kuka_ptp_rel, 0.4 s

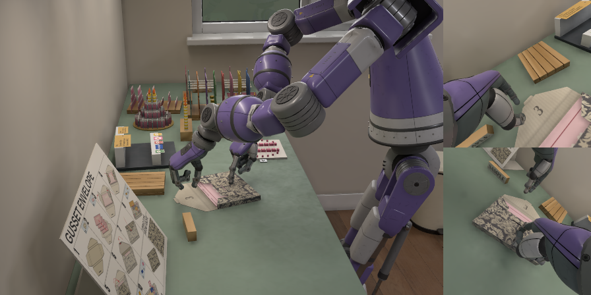R joints 83 16 -124 94 29 -44 80, 371 30 32, -12 -9 -99, 79 59 -15, 0, tips 33 78 94, 29 111 121, 5 40 64, -10 38 59. L joints 55 41 -70 85 28 -57 74, 510 201 60, -7 -14 -99, -95 -31 11, 10, tips 15 -29 123, 16 -65 124, 6 -44 74, -10 -40 66. Torso joints 520. Base. Camera 104 1533 730, 21 -90 -37, -97 -22 -1

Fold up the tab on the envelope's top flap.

R: SET_index({index_x 0.0, index_y -1.4, index_z 0.2})
L: PTP_REL {A1 -0.81, A2 -4.34, A3 2.87, A4 -5.45, A5 -2.20, A6 -7.06, A7 10.47}
L: GRIP(16.8)
